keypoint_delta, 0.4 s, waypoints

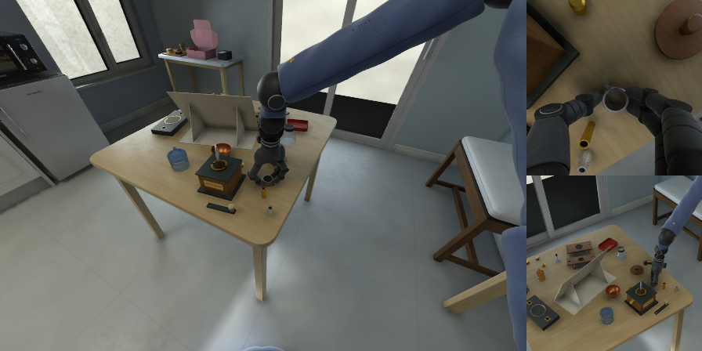R 15 529 557, -4 99 12, 92 -2 40, 42, tips 0 -33 176, 15 32 178, -15 32 177. Base. Camera 554, 0 68 74, 100 0 0

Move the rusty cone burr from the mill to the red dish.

R500474500481500491520499508t500489500i500510500m500510500
